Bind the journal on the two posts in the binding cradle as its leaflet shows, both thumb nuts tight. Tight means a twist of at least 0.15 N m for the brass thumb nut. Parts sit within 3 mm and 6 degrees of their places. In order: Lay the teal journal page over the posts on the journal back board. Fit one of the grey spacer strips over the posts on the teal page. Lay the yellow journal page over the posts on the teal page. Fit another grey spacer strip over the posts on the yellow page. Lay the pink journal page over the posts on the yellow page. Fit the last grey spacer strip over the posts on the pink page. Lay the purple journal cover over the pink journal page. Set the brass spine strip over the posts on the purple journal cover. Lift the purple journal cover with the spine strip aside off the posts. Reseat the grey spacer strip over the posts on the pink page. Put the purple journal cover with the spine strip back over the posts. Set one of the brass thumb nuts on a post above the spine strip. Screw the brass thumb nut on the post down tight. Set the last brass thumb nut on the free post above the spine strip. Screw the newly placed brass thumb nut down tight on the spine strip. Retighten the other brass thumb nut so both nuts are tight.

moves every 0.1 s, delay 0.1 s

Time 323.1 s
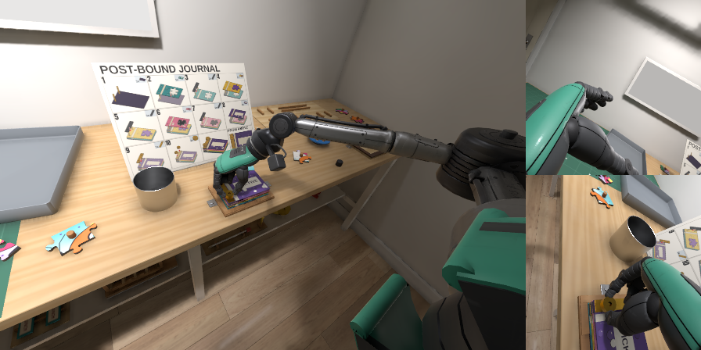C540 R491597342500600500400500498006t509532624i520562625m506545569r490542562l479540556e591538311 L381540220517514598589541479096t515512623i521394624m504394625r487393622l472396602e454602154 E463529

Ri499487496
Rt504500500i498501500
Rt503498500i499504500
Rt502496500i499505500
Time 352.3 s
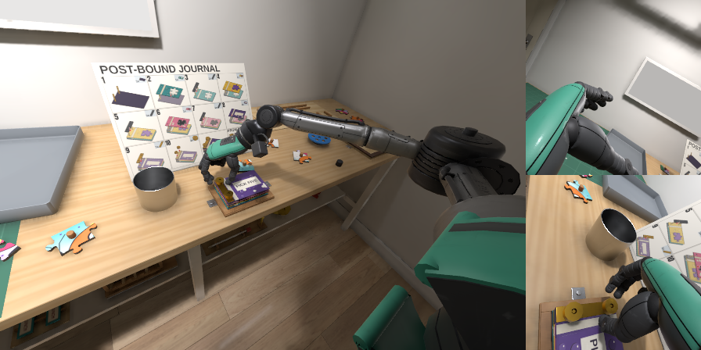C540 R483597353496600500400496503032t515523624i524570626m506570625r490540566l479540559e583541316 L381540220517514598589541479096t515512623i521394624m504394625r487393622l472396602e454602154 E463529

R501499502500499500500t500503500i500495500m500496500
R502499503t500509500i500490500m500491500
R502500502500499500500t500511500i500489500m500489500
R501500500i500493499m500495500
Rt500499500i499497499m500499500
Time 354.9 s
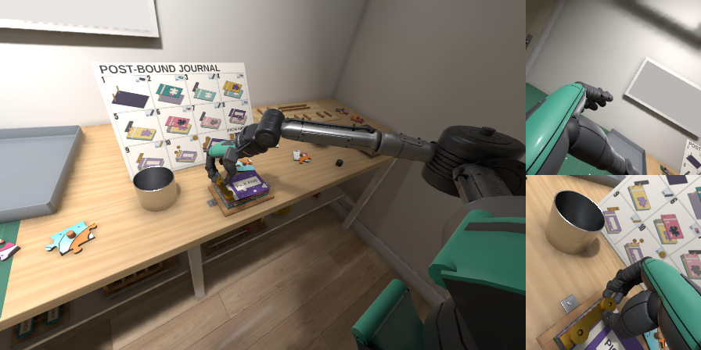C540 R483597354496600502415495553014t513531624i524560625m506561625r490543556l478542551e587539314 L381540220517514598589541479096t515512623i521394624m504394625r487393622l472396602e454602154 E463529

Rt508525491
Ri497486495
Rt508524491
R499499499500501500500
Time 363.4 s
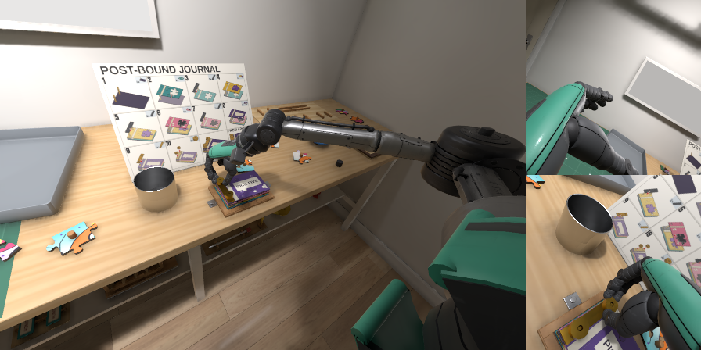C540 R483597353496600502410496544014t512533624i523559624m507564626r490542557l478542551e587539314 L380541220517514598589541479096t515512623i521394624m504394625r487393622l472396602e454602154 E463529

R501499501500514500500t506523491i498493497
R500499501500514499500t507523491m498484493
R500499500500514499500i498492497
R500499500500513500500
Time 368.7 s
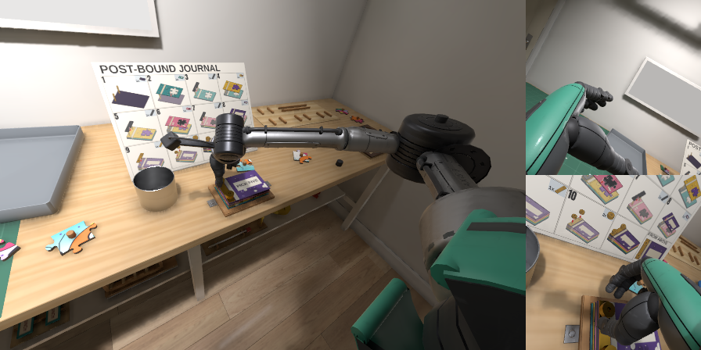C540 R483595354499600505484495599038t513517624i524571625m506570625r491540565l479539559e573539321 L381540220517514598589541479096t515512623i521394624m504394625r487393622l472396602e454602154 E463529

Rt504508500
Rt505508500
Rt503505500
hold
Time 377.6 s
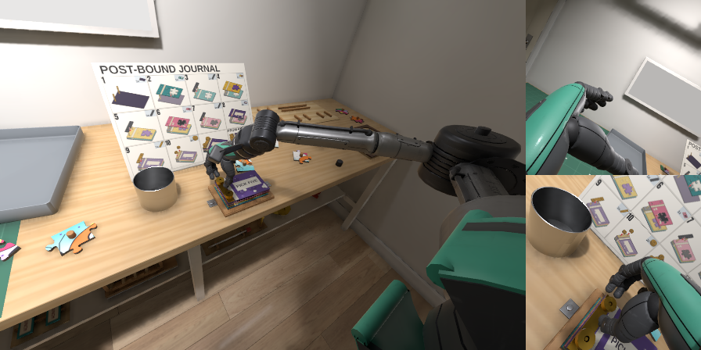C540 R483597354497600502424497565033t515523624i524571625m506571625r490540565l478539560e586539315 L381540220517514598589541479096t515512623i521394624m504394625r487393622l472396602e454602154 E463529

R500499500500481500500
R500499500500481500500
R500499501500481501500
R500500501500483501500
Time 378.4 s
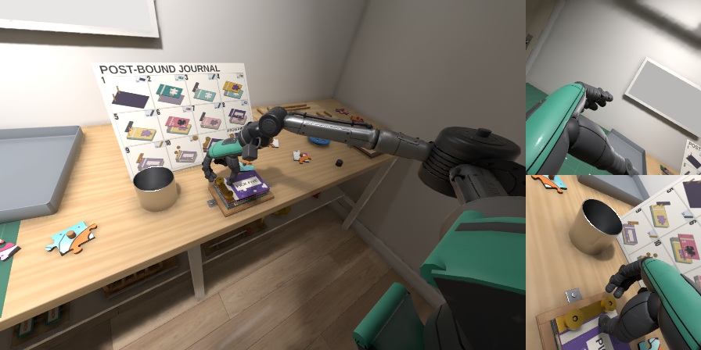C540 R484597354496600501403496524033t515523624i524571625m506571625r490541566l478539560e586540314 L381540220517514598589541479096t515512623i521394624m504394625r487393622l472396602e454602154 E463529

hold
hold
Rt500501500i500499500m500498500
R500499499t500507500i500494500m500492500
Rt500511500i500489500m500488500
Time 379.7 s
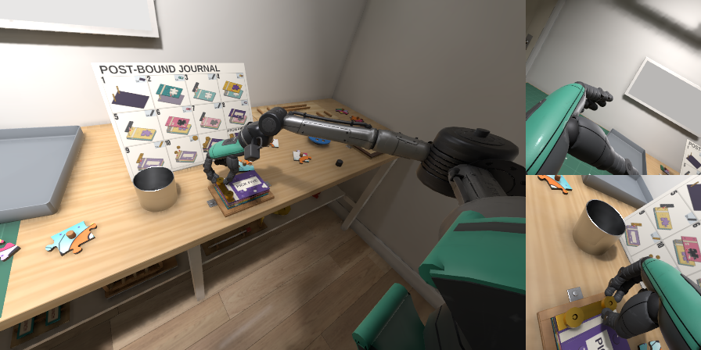C540 R484597354496600501402496522015t515533623i523563624m506563624r490540562l479539556e586540315 L381540220517514598589541479096t515512623i521394624m504394625r487393622l472396602e454602154 E463529

Rt501514496i499493498m500492497r500501497l500500498
R500499500500501500500i499493498l500500498
R500499500500506500500r500501497l500500498
R500499500500511500500
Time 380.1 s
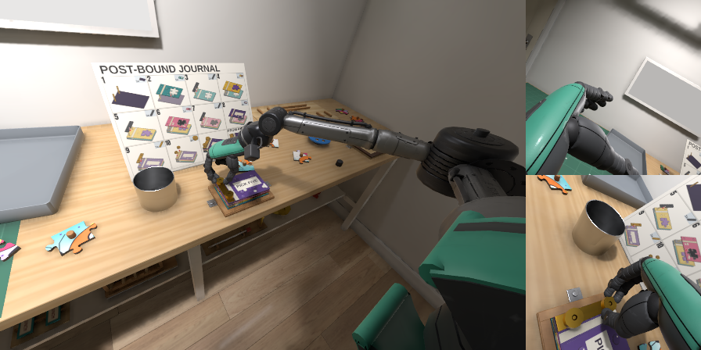C540 R484597354496600501403496522014t515533623i524562625m506562625r490541558l479540553e586540315 L381540220517514598589541479096t515512623i521394624m504394625r487393622l472396602e454602154 E463529

R500499500500513500500
R500499500500514500500r500501499l500501499
R500499500501514499500
R501499500501514499500
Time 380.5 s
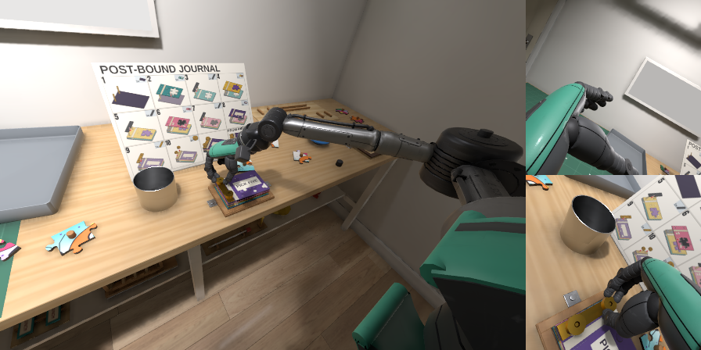C540 R483597354496600501408496538014t513533623i524562625m506562625r490542557l479540552e587540314 L381540220517514598589541479096t515512623i521394624m504394625r487393622l472396602e454602154 E463529

R501499500500513500500t504517494i498492497m500491496r499501499l500501499e500496500
R501500500500514500500t505519493i498491497m499490496
R500499501500514500500t507522492i498490496m499488495
R500500500500514500500t507521492i498489496
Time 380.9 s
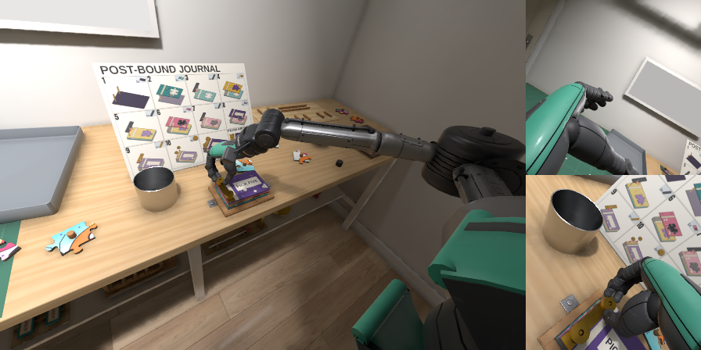C540 R484597354497600502417496556014t512533623i524562625m507562625r490543556l478542551e587539314 L381540220517514598589541479096t515512623i521394624m504394625r487393622l472396602e454602154 E463529

R500499500500514500500
R500499500501513499500t508521492
R500499500501508499500
R500499500500503500500t509521492m500492496
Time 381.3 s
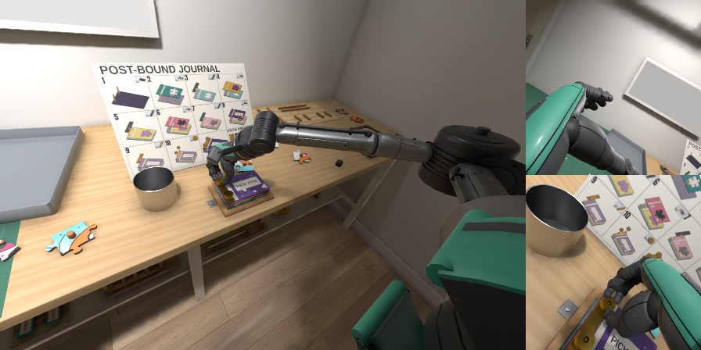C540 R484597354497600503429496571012t511534623i524562624m506560624r489543556l478542551e585539315 L381540220517514598589541479096t515512623i521394624m504394625r487393622l472396602e454602154 E463529

hold
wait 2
Rt510521492i497488496m500493497
R499499499
hold
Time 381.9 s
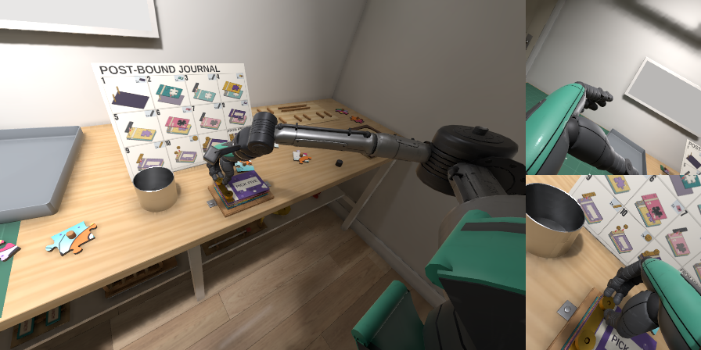C540 R484597354497600503431496572012t512534623i524562625m506559624r489543556l478542551e585539315 L381540220517514598589541479096t515512623i521394624m504394625r487393622l472396602e454602154 E463529

hold
R499499499t508517494i498491497m500495498
Rt503506498i499497499m500498499
Rt500499500i500501500m500501500
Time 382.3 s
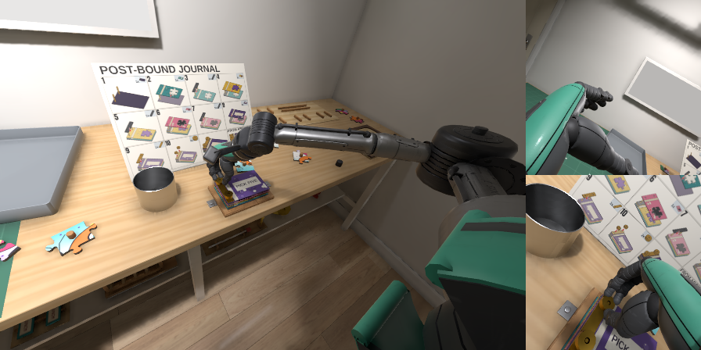C540 R484597354497600503431496572012t512534623i524563625m506559624r489543556l478542551e585539315 L380540220517514598589541479096t515512623i521394624m504394625r487393622l472396602e454602154 E463529

R499499499t500499500i500501500m500501500
Rt501498500i500502500m500502500
Rt501498500i500502500m500502500
Rt502494500i500506500m500507500r500499501l500499501
Rt503492500i500506500m500509500r500499502
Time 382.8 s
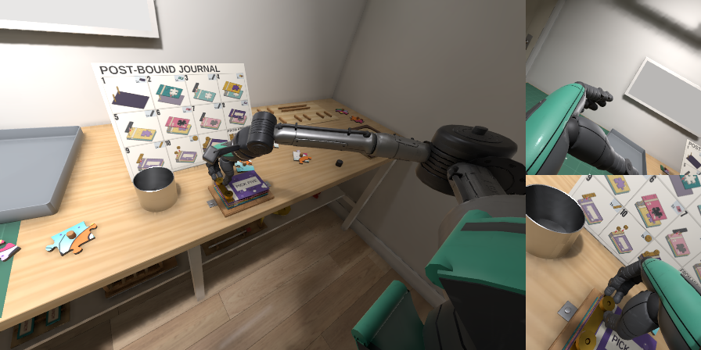C540 R483597354497600503431496573018t511530623i524565625m506562625r489543556l478542551e585539315 L381540220517514598589541479096t515512623i521394624m504394625r487393622l472396602e454602154 E463529

Rt503494501i500503500m500508500r500500505l500499504
Rm500504501r500499504l501497505
Rm500500501r500499507l501498506
Rl501500503
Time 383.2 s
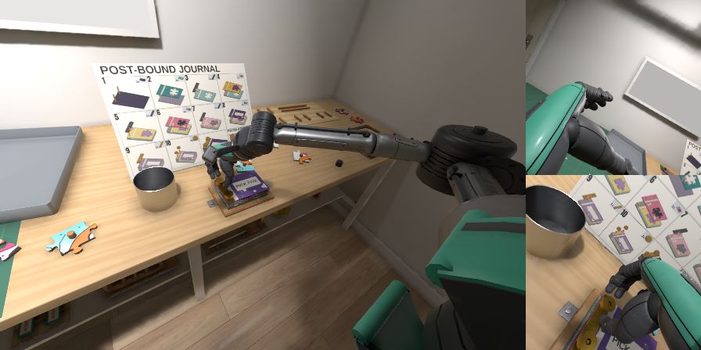C540 R483597354497600503431496573032t514523624i524570625m506571625r490542560l478540554e585539315 L381540220517514598589541479096t515512623i521394624m504394625r487393622l472396602e454602154 E463529

Ri500501500r500499505l501501503
Rr500500502l501500502
Rr500500501
hold
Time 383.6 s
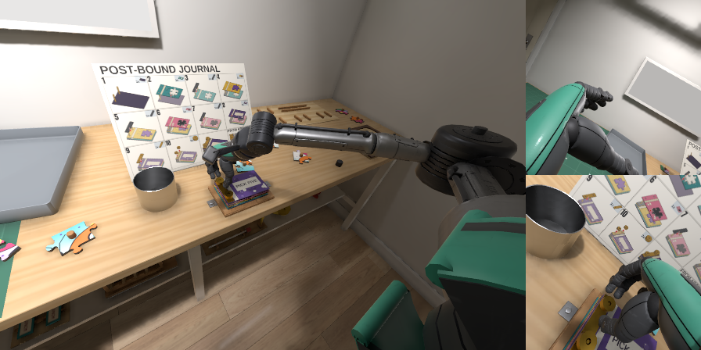C540 R483597354497600503431496573032t515523624i524570625m506570626r490540566l479539559e585539315 L381540220517514598589541479096t515512623i521394624m504394625r487393622l472396602e454602154 E463529

hold
hold
R501500500
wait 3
R500500500500497500500
R500500500500493500500
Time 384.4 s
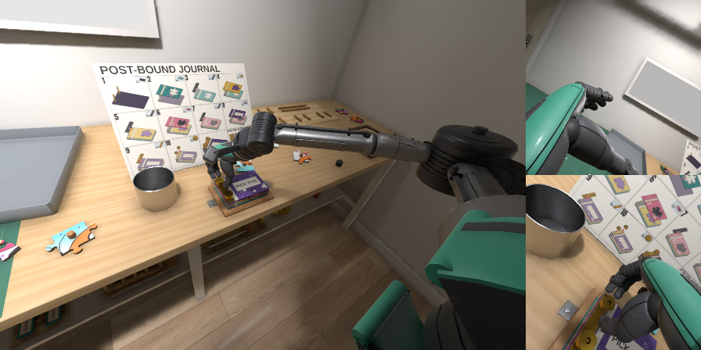C540 R484597354497600503431496573032t515523624i524571625m506570626r490540566l479539559e585539315 L381540220517514598589541479096t515512623i521394624m504394625r487393622l472396602e454602154 E463529

R500499500500488500500
R500499500500485500500
R500499500500483500500
R500500500499482500500
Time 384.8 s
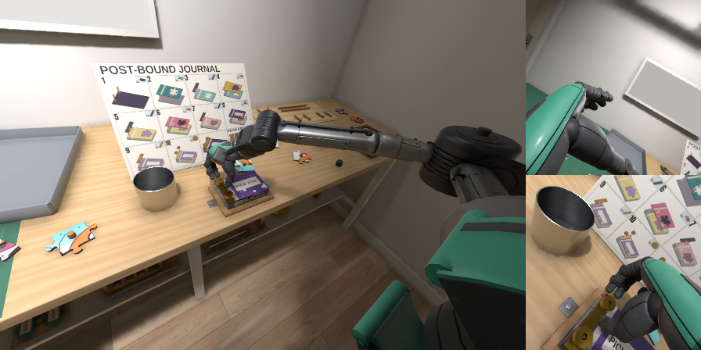C540 R483597354497600503421496561032t515523624i524571625m506570626r490540566l479539559e586539314 L381540220517514598589541479096t515512623i521394624m504394625r487393622l472396602e454602154 E463529

R500499500499481500500
R500499500500481501500
R500499500500481501500
R500500500500481500500
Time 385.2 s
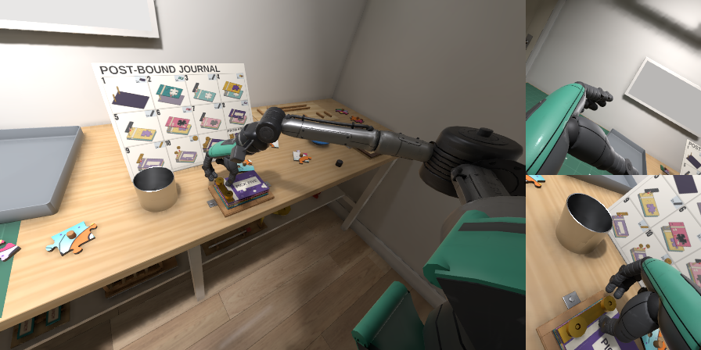C540 R483597354497600502408496538032t515523624i524571625m506570626r490540566l479539559e586540314 L381540220517514598589541479096t515512623i521394624m504394625r487393622l472396602e454602154 E463529

R500499500500481500500
R500499500500482500500e495499503
R500500500499482500500
R500499500499481500500
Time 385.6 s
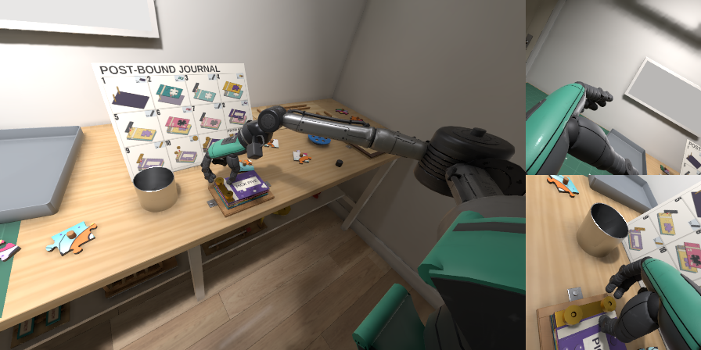C540 R483596354496600501401496512032t515523624i524571625m506570626r490540566l479539559e584540315 L381540220517514598589541479096t515512623i521394624m504394625r487393622l472396602e454602154 E463529

R500499500500481501500
R500499500500482501500
R500500500500485500500
R500500500500488500500
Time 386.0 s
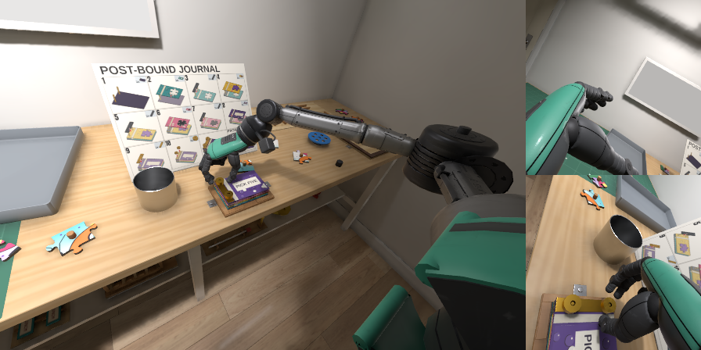C540 R483596354496600500401496485032t515523624i524571625m506570626r490540566l479539559e580541317 L381541220517514598589541479096t515512623i521394624m504394625r487393622l472396602e454602154 E463529

R500500500500492500500
R501501500500496500500
hold
hold
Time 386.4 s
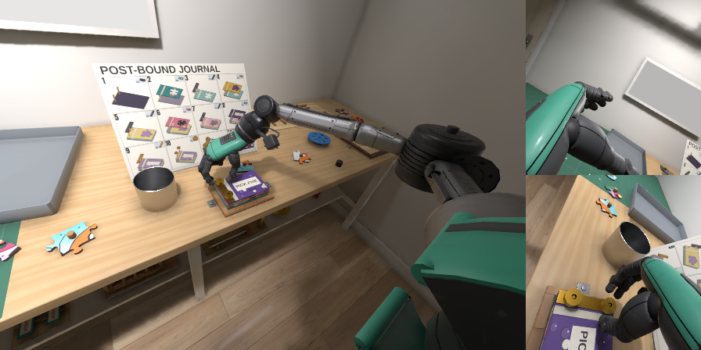C540 R483597353496600499404496473032t515523624i524571625m506570626r490540566l479539559e578542319 L380541220517514598589541479096t515512623i521394624m504394625r487393622l472396602e454602154 E463529

R500500500
hold
R500500500500499500500t500503500i500499500m500497500
R500500501500498500500t500508500i500493500m500491500
R500500501500497500500t500512500i500489500m500489499
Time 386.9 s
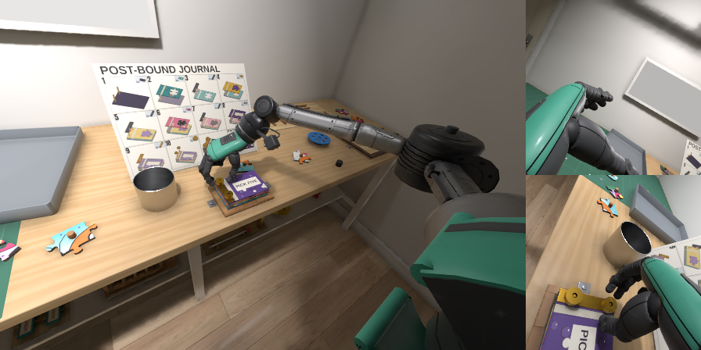C540 R483597354496600499404496472030t515525624i524570625m506568626r490540566l479539559e578542319 L381541220517514598589541479096t515512623i521394624m504394625r487393622l472396602e454602154 E463529

Rt500507500i500490500m500494499
Ri500496500m500500499
R500500500t501505498i499499499m500497498
Rt502515495i498495498m500492497r500500498l500501498
Rt502518494i498493497m500490497r500500497l501500497
R500500500500499500500i499492497l501500497
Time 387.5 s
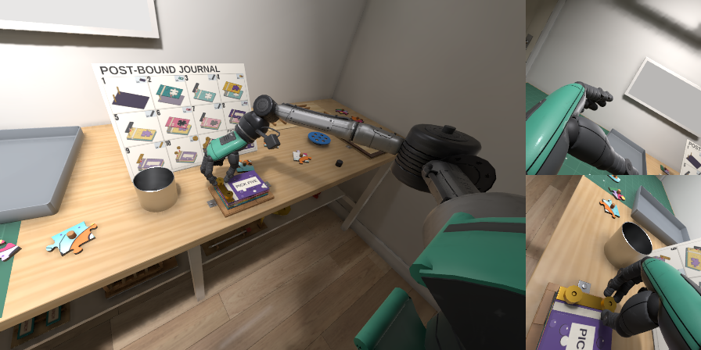C540 R483597354496600499405496470015t515532624i524563625m506562625r490540566l479539559e577542319 L381541220517514598589541479096t515512623i521394624m504394625r487393622l472396602e454602154 E463529

Rt502517494i499491497r500500497l501500498
Rt502518494m500491496r500500497l500500498
Rl500500498
Rm499490496r500500497l500500498
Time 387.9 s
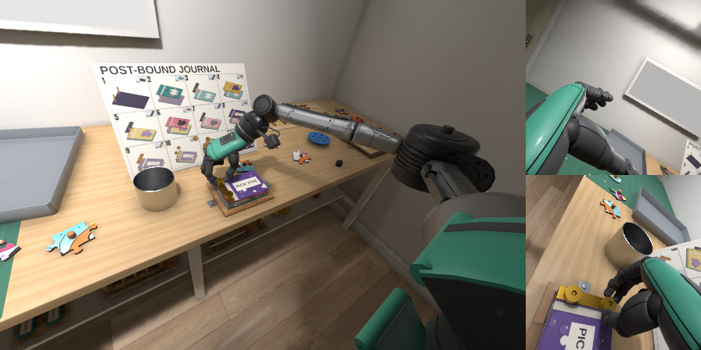C540 R483597354496600499405496469014t515533624i524562625m506561625r490540561l479539555e577542319 L381541220517514598589541479096t515512623i521394624m504394625r487393622l472396602e454602154 E463529

R500499499500501500500t503519493i498491497m499490496l500501498
R500499499500506500500t503520493r500501497l500501498
R500499499500511500500i498490497l500501498
R500499500500513500500t503521492r500501498e508494497
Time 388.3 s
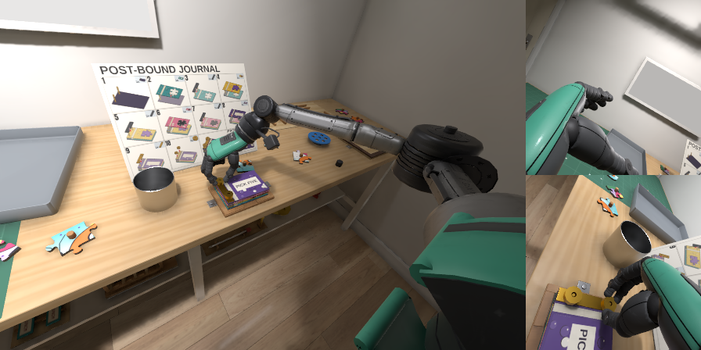C540 R483597354496600499403496474014t514532624i523562625m506561625r490541558l478540553e577542319 L381540220517514598589541479096t515512623i521394624m504394625r487393622l472396602e454602154 E463529

R500500500500514500500t505523491i499489497m500488495r500501498l500501499
R500500500500514500500t506524491l500501499
R500500500500514500500r500501499
R500500499500514500500t508524491m499487494r500502499
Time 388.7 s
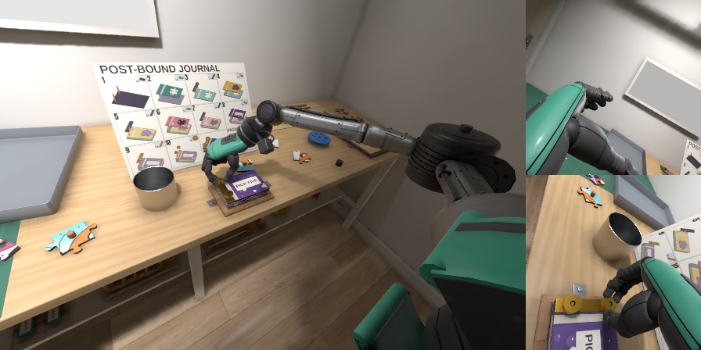C540 R483597354496600500400496493013t511533624i524560625m507562625r490542556l478541551e581540317 L381540220517514598589541479096t515512623i521394624m504394625r487393622l472396602e454602154 E463529

R500500500500514500500
R499500500500514500500
R500500500501514500500t509524491i498493497
R500500500501514500500
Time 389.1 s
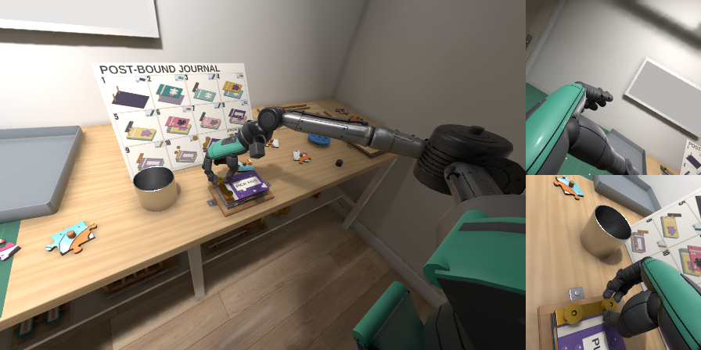C540 R483597353496600500401496513013t513532624i524559624m506562626r490543556l478542551e584540316 L381540220517514598589541479096t515512623i521394624m504394625r487393622l472396602e454602154 E463529

R500500501500513500500
R500499501500508500500
hold
R499499501500501500500
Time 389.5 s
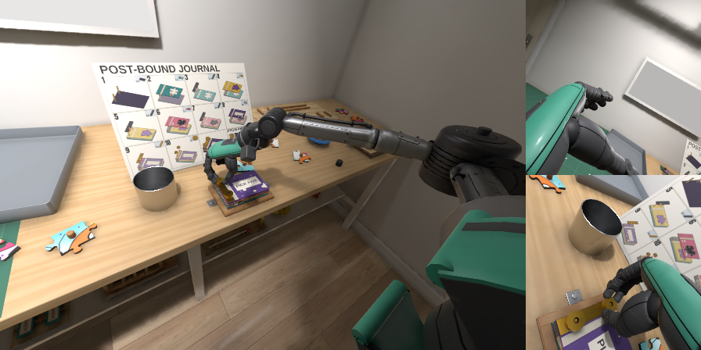C540 R483597353496600501404496527013t514533624i524559624m506562626r490543556l478542551e586539315 L381540220517514598589541479096t515512623i521394624m504394625r487393622l472396602e454602154 E463529

hold
hold
R500500501500505499500
R500500500500509499500
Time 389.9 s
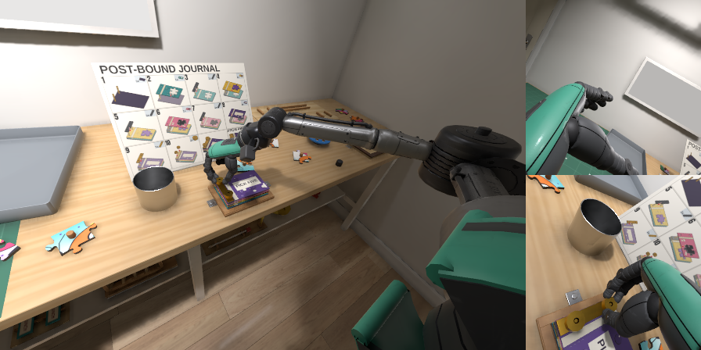C540 R483597354496600501404496528013t514533624i524559624m506562625r490543556l478542551e586539315 L381540220517514598589541479096t515512623i521394624m504394625r487393622l472396602e454602154 E463529

R500500500500511500500t508524491m500486494
R500500500500511500500
R500499501500511500500
R499499500500512500500
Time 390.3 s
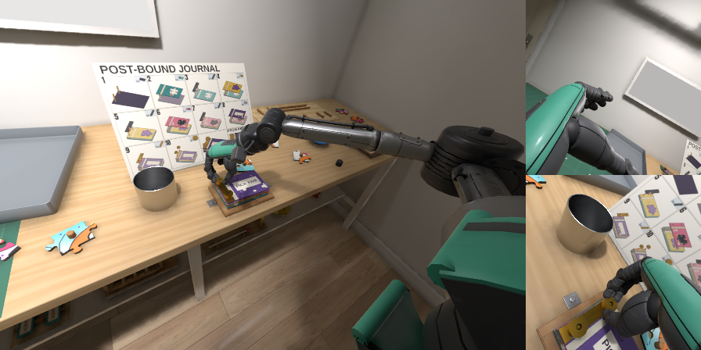C540 R483597353496600502409496542013t512533624i524559624m507562626r490543556l478542551e586539314 L381540220517514598589541479096t515512623i521394624m504394625r487393622l472396602e454602154 E463529

R499500500501512500500t510524491m498485493
R499500500501511500500
R500499501500507500500
Rt512524491
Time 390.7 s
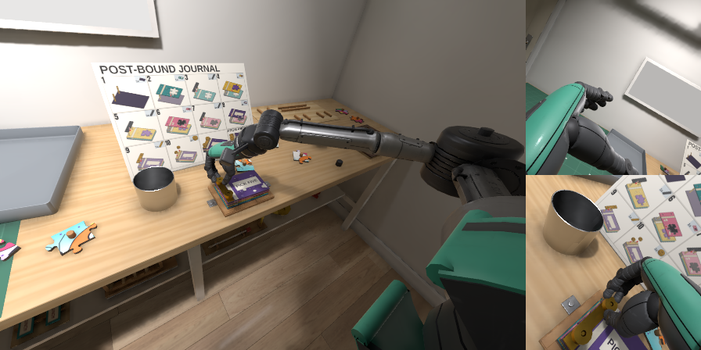C540 R483597353496600503417495555012t511533624i524559624m505562626r490543556l478542551e586539314 L381540220517514598589541479096t515512623i521394624m504394625r487393622l472396602e454602154 E463529

hold
hold
R500500500500500500500t513524490i497493497
hold
hold
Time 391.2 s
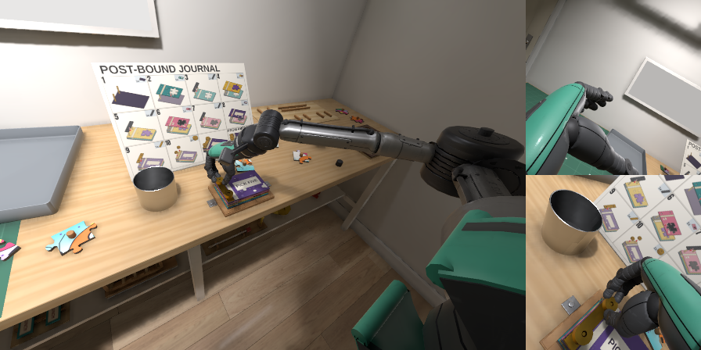C540 R483597353496600502417496555012t511533623i524559624m505562626r490543556l478542551e586539314 L381540220517514598589541479096t515512623i521394624m504394625r487393622l472396602e454602154 E463529

hold
R500500500500500500500
Rt514524491
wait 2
Rt511517494i498494498m501489495
Rt503505499i500498500m500497499
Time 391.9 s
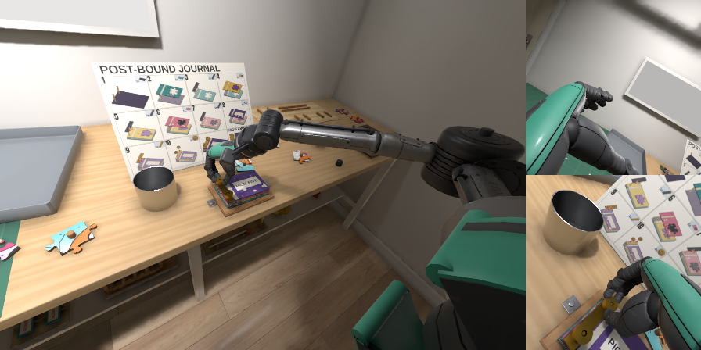C540 R483597353496600502416496555012t512533624i524560624m505562626r490543556l478542551e587539314 L381540220517514598589541479096t515512623i521394624m504394625r487393622l472396602e454602154 E463529

Rt500499500i500501500m500501500
Rt500499500i500502500m499501500
Rt501498500i500503500m500502500
Rt501498500i500502500m500502500
